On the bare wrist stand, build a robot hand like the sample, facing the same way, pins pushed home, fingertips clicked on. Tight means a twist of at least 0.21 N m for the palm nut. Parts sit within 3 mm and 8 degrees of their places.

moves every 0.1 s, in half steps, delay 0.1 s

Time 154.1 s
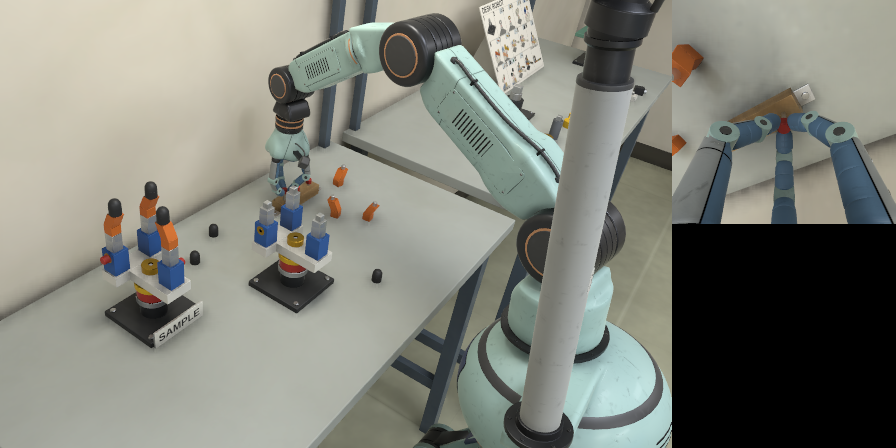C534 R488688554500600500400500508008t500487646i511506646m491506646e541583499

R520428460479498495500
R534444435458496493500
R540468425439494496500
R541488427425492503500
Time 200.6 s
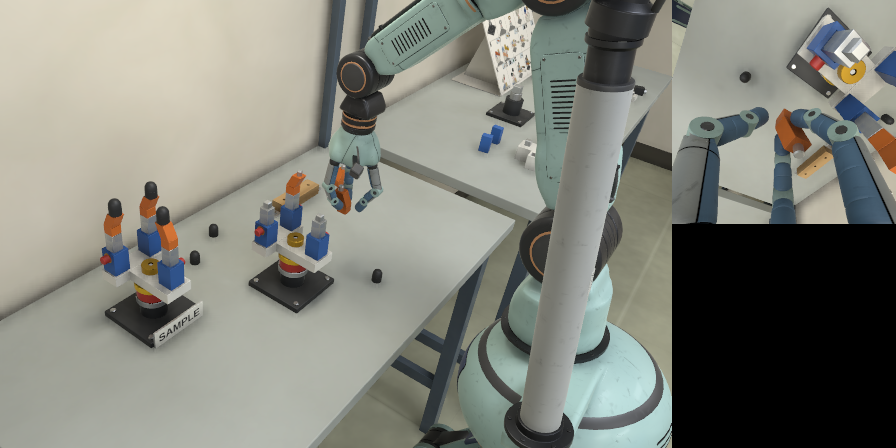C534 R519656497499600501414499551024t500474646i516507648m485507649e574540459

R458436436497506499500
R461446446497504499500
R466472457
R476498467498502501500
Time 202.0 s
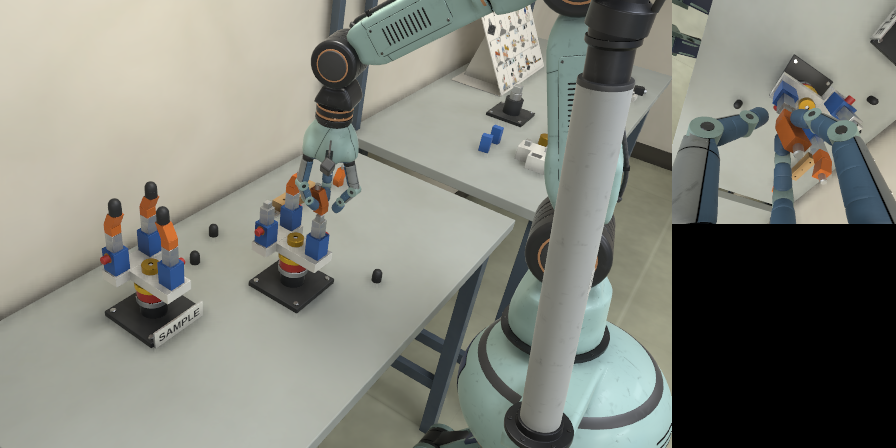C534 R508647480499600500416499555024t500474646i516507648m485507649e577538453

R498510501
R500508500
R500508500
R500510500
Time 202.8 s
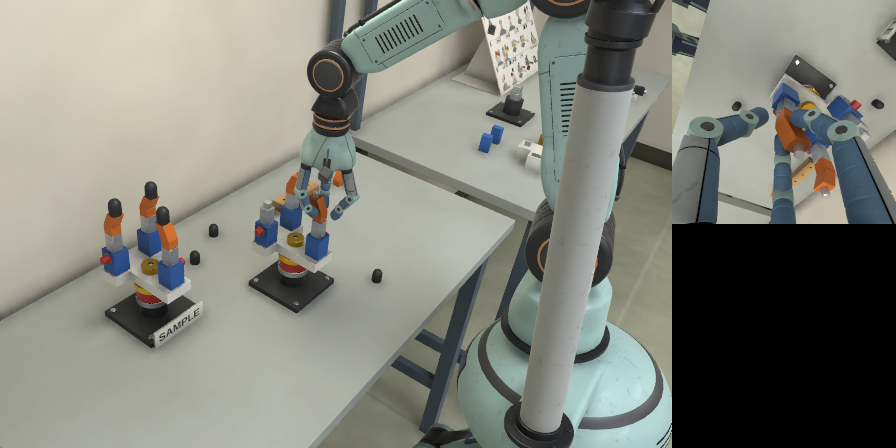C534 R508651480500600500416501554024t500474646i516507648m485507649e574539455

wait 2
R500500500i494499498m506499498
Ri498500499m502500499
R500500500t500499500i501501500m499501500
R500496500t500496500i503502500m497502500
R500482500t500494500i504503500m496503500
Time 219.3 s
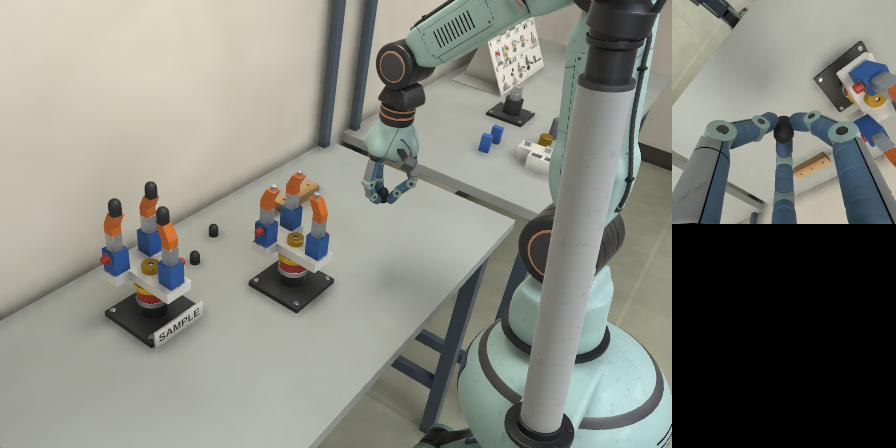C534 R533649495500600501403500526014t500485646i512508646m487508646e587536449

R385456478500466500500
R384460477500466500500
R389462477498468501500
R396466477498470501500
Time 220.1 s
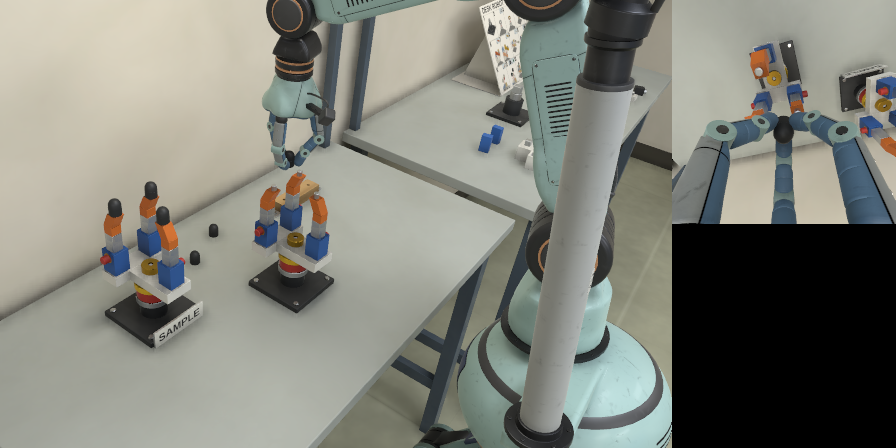C534 R492632486501600500401501485014t500485646i512507646m487507646e567542457

R490540498
R497530499500498500500
R502516499
hold
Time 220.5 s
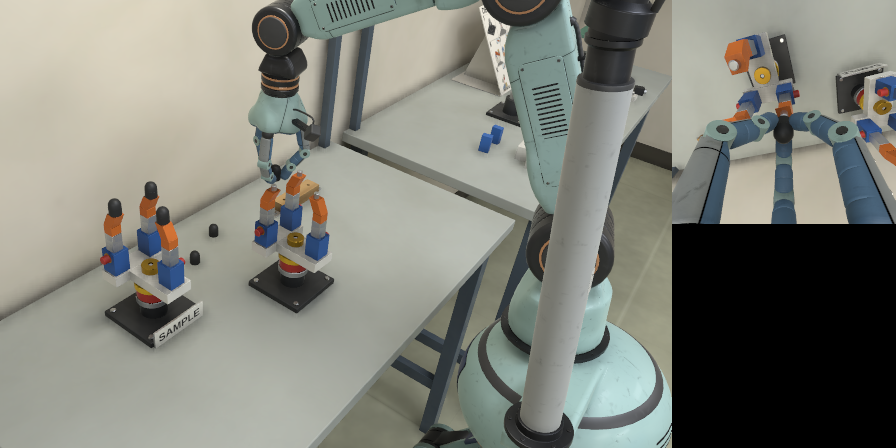C534 R486639485500600500402500483014t500485646i512507646m487507646e562544459

hold
hold
R498500501
R498504501
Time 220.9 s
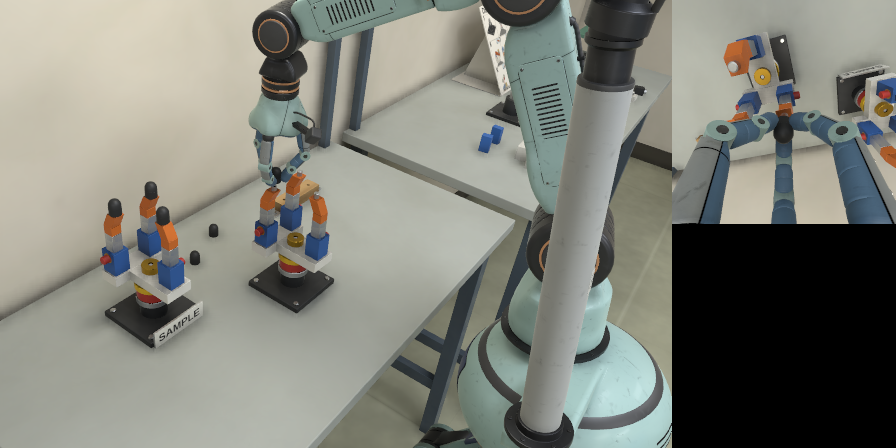C534 R486640485500600500402500482014t500485646i512507646m487507646e562544459

R498510501501500502500
R498510501
R500510500
R500510500
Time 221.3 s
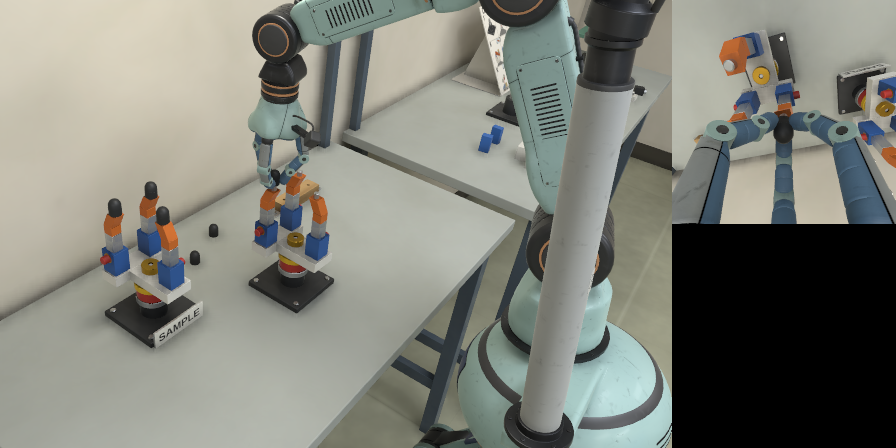C534 R486642485499600500402499482014t500485646i512507646m487507646e562544459

R500510500
R500510500
R500512500
R500514500
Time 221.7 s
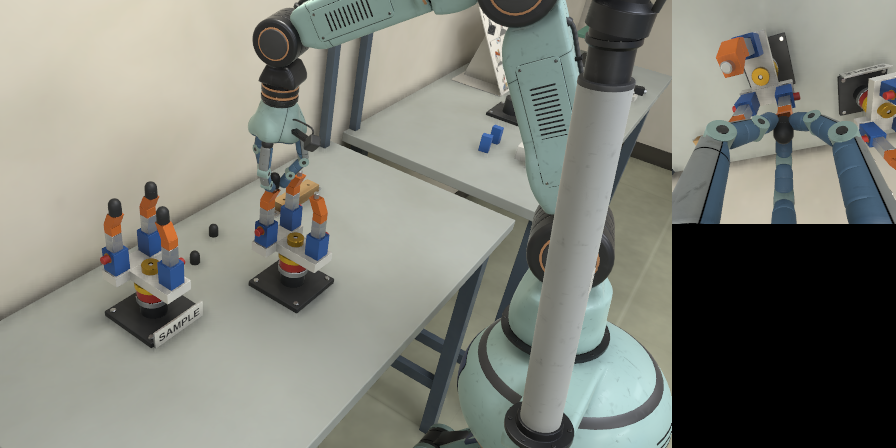C534 R486643485499600500402499482014t500485646i513507646m487507645e561545459

R498514501
R498516501
R498518501
R498514501
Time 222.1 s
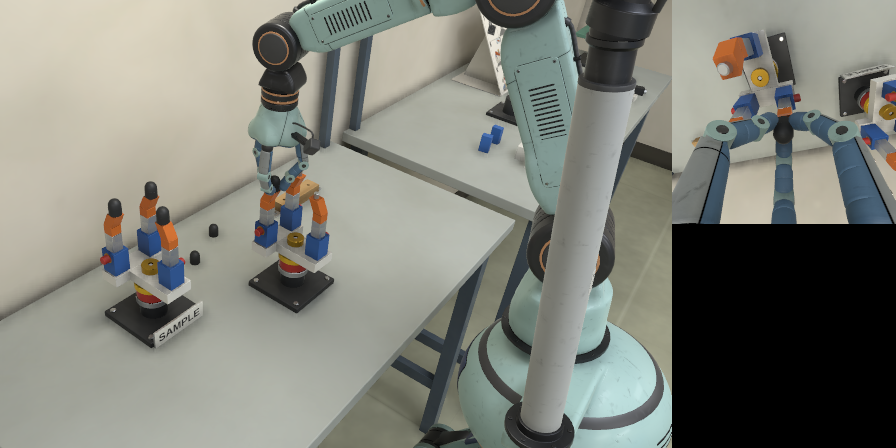C534 R486645485499600500402499482014t500485646i513507646m487507645e561545459

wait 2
Rt500510495i489492494m510493495
R498510501t500501500i499499500m501499500
R498508501t500498500i502501500m498501500
R500506500t500496500i503502500m497502500
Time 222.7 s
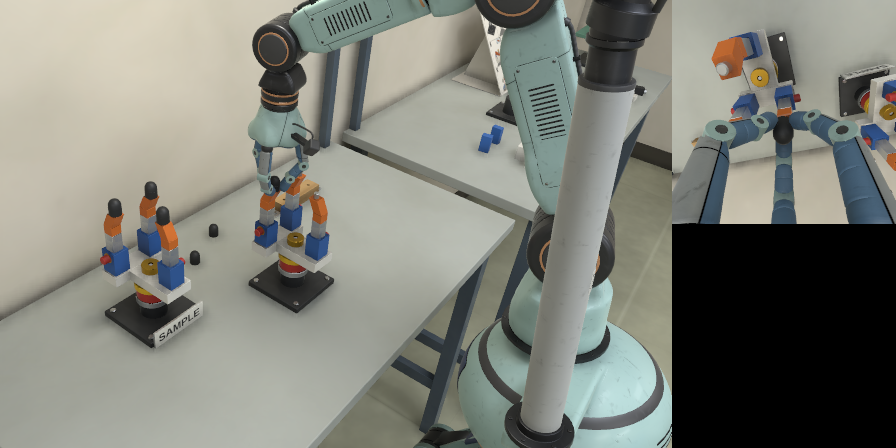C534 R486645485499600500402499482016t500484647i514507646m487508646e561545459

R500492500t500491500i508505500m492505500
R498474501t500486500i512508500m487508501
R494454505t500489500i510506500m491505501
R487450514t500495500i505504500
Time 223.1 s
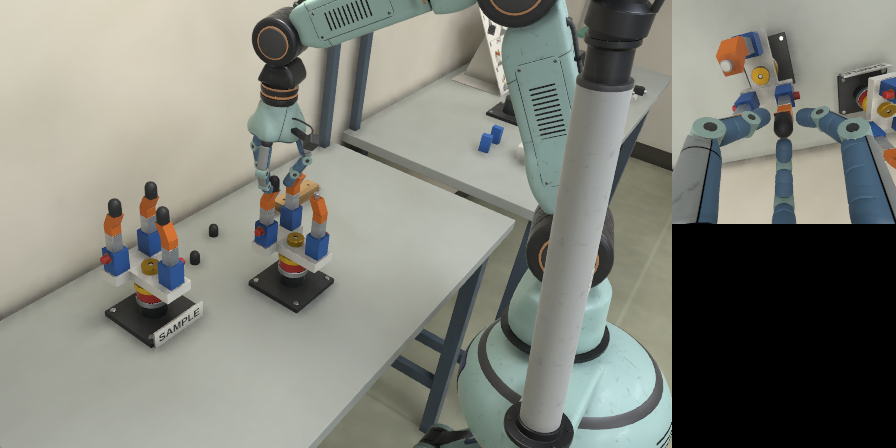C534 R486642486499600500402499482036t500473647i522512646m478513646e561545459

R471490535i501501500
R453540553499498498500t500501500
R443574563499496498500
R444584565500494500500
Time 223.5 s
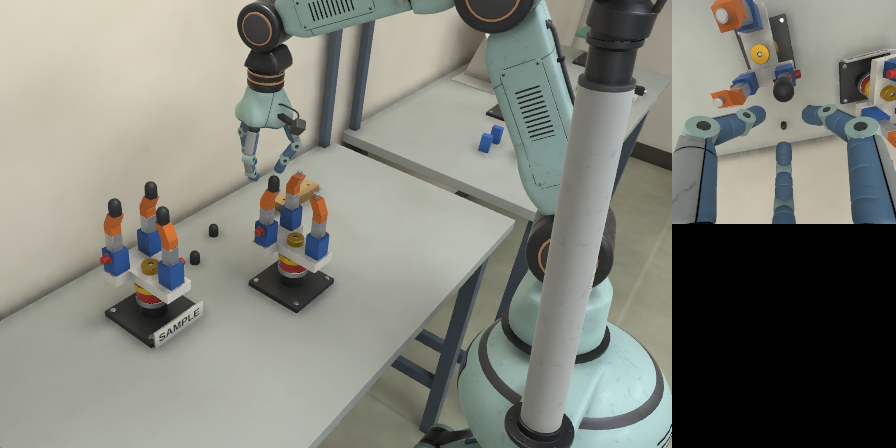C534 R478643494500600500402500481042t500471647i525515646m475514646e556548462

R445586564501494502500
R446584562501494502500
R445584563501494502500
R445584563501494502500
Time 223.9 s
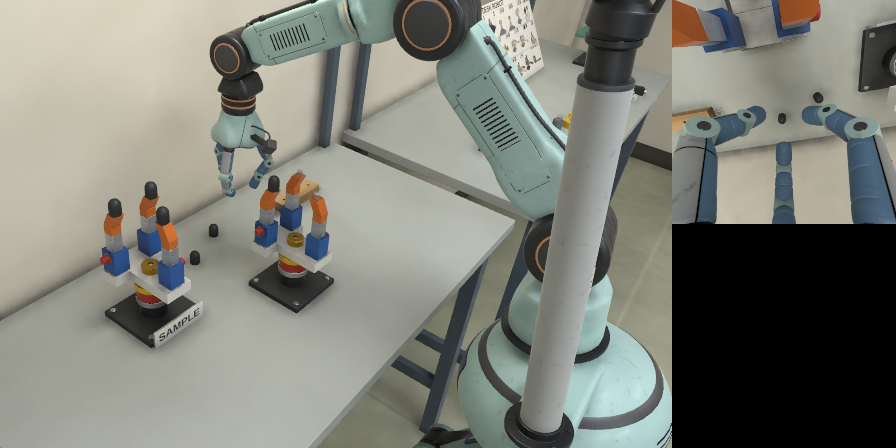C534 R466661508501600499403500476042t500471647i525515646m475514646e540563472

R450582560503494501500
R455576553503494501500
R464572539
R475566526501498502500
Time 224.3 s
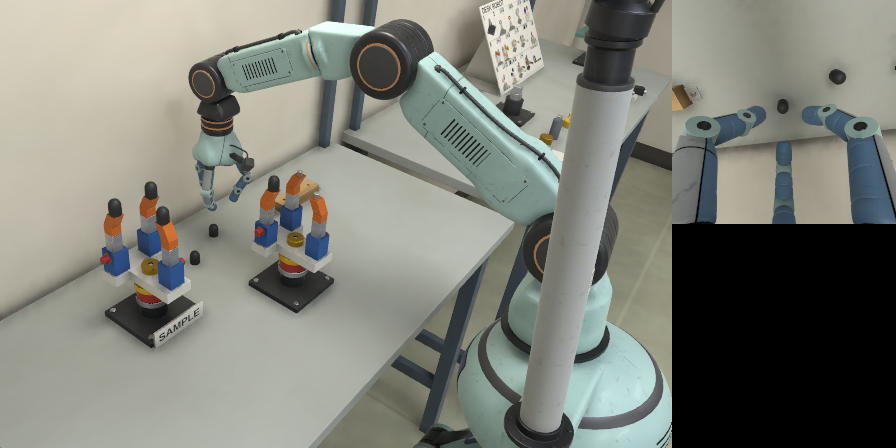C534 R457676518501600500404501472042t500471646i525515646m475514646e528582481

R488560515
R495550507
R498538501
R500528500501500502500
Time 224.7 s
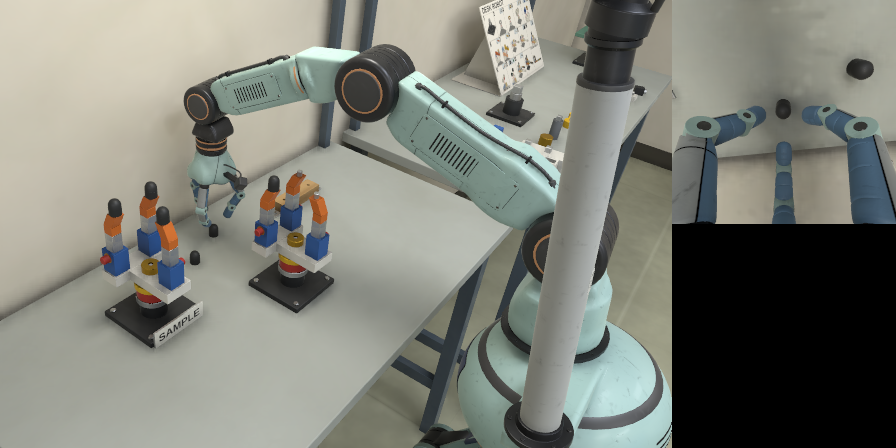C534 R453689522501600500404501472042t500471646i525515646m475514646e524593484

R500514500
hold
R500500500
hold
R500502500t500505500i496498500m504498500
R500516500
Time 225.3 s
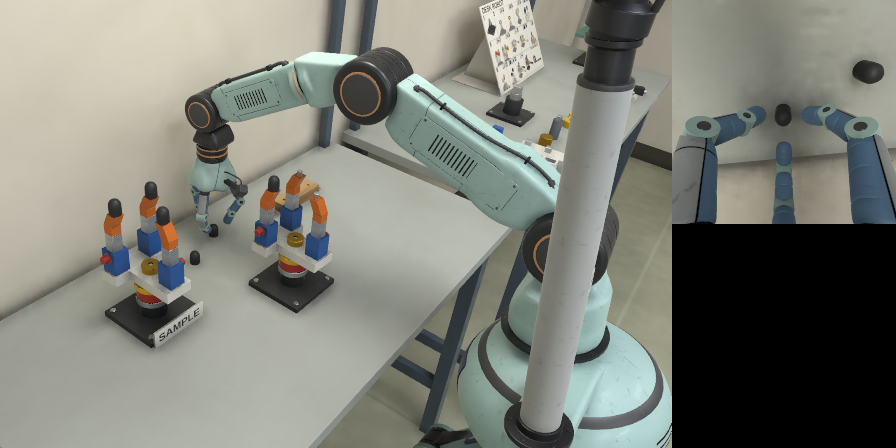C534 R453693522500600500404500472042t500471646i525515646m475514646e523595485

R500532500t500505500i496498500
R500534500t500502499
R500526500t500507497i491495496m509495496
R500514500t500503499i496497499m504498499
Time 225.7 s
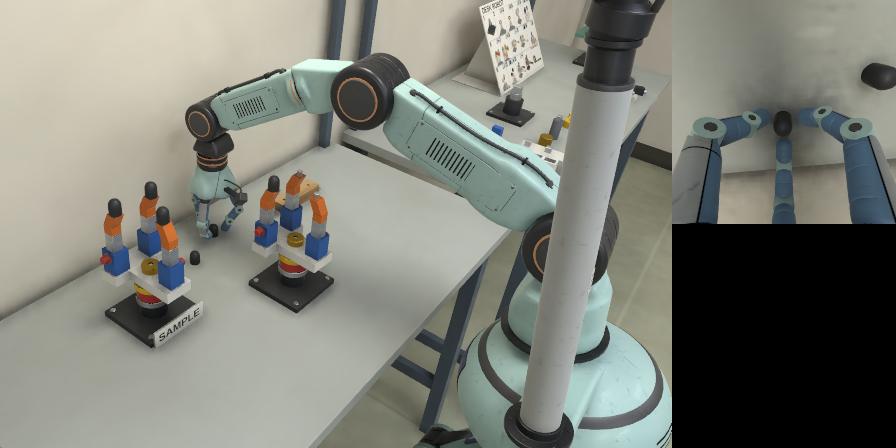C534 R453698522500600500404500472033t500476646i521512646m479512646e522598485

Rt500509497i489493495m511494495
Rt500496502i504502502m497502502
Rt500496502
Ri507504503m493504503
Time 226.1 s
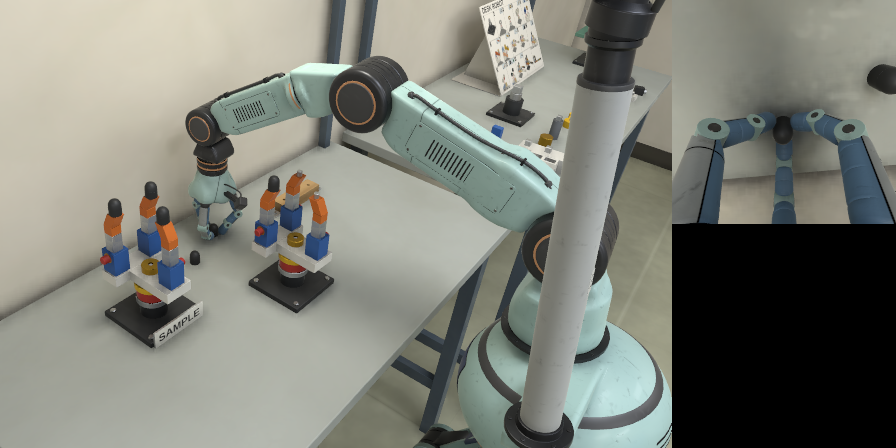C534 R453700522500600500404500472018t500482644i514508644m486508644e522599485

Rt500496502i503502502m496502502
Rt500503501i498499501m503498501
Rm503498501
Rt500505500i496498500m504497500
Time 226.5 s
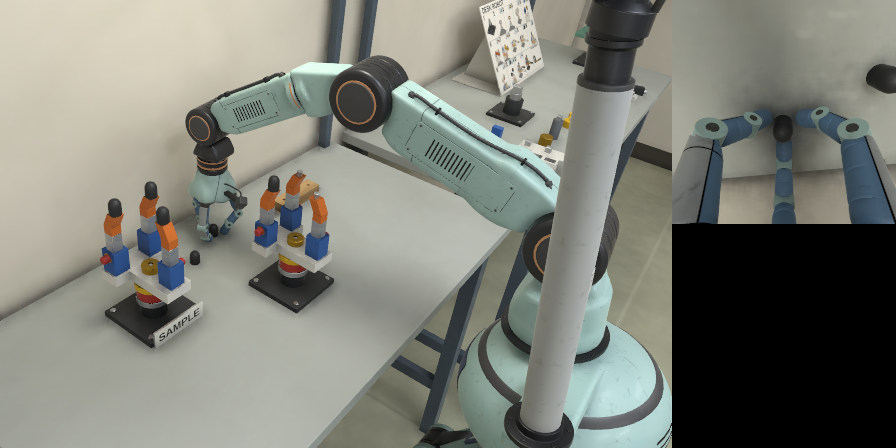C534 R453700522500600500404500472029t500478647i519511646m481511647e522599485

Rt500506500i495497500m505497500
Rt500506500m505497500
Rt500505500i496498500m505497500
Rt500503498i496498498m504497498
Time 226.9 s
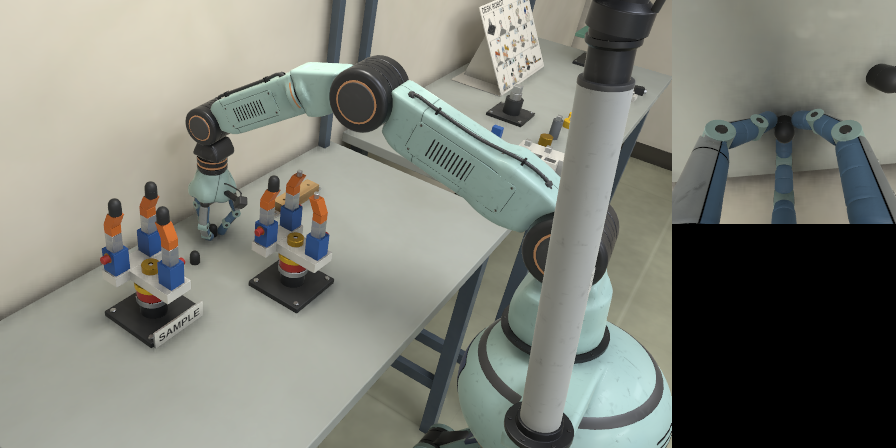C534 R453700522500600500404500472018t500484647i515509647m485509647e522598485

R500506500t500509495i487493493m512493493
Rt500515491i480488487m520489487
Rt500517491i479488486m521488486
hold
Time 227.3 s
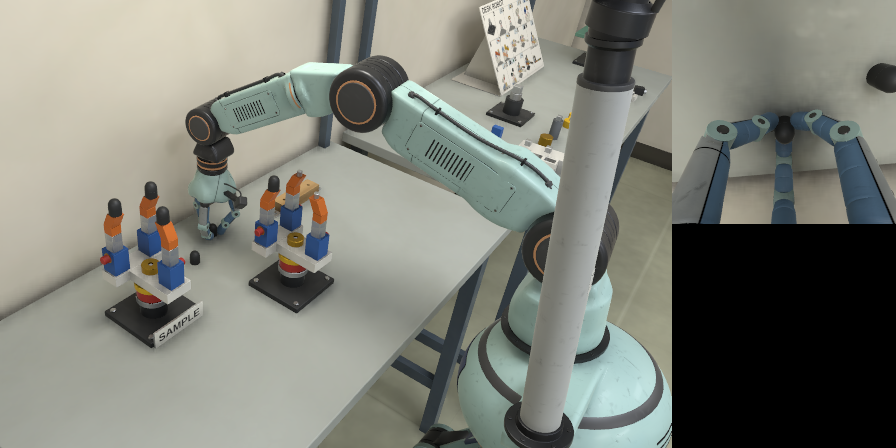C534 R453700522500600500404500472015t500485646i513508646m487508646e522599485

Ri480488487
hold
hold
R500484500
R500464500
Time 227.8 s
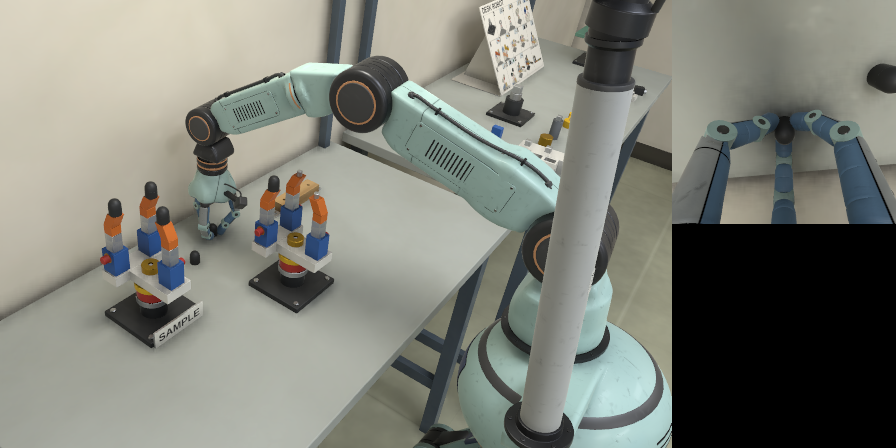C534 R453700522500600500404500472014t500486646i513508646m487507646e522599485

R500440500
R502420499
R500402500
R500390500
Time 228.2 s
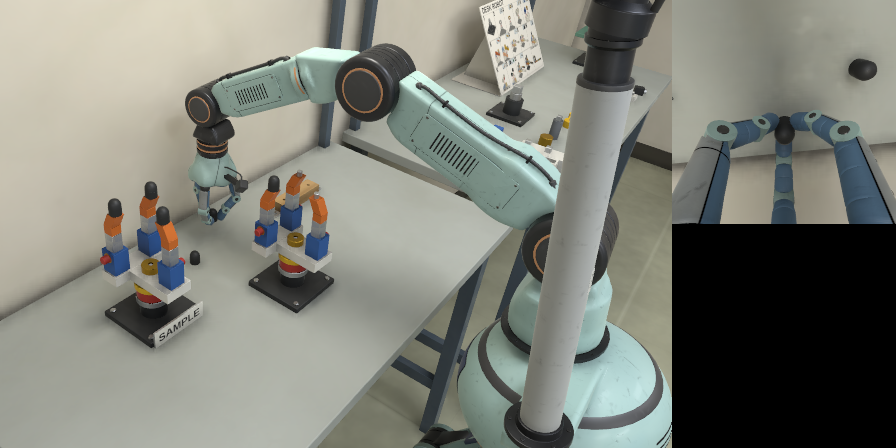C534 R453688522500600500404500472014t500486646i513508646m487507646e524592484

R502382499500502500500
R506380495499504498500
R524388481499504498500
R543400466500506500500
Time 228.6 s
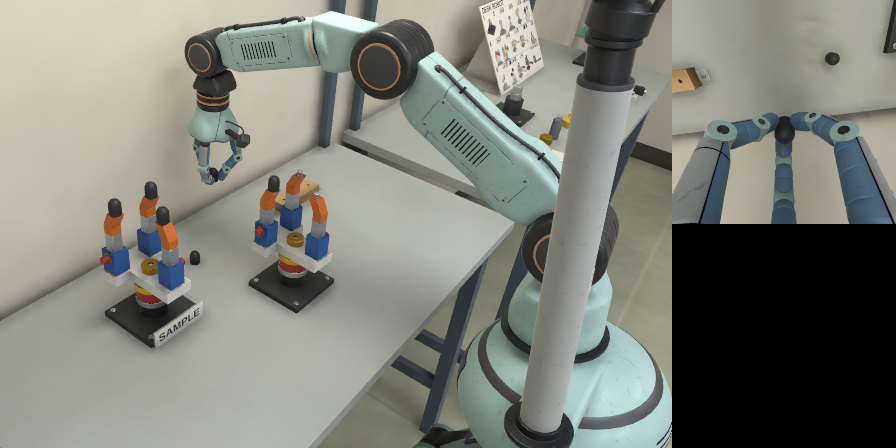C534 R454663522500600500404500473014t500486646i513508646m487507646e529581481

R565422448500506500500
R581444435499506498500
R589458429499506498500
R590464426499504498500
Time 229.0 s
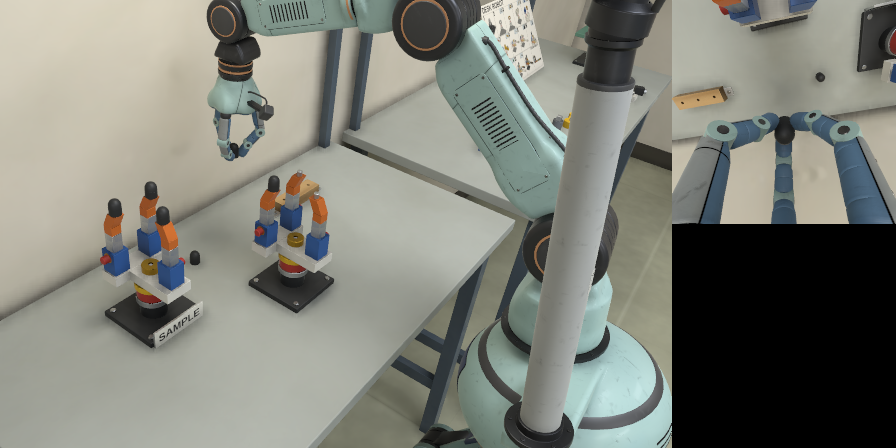C534 R465646514499600501403499476014t500486646i513508646m487507646e542561473

R592466425499504498500
R591466428499506498500
R588468430498506496500
R580472436498504496500
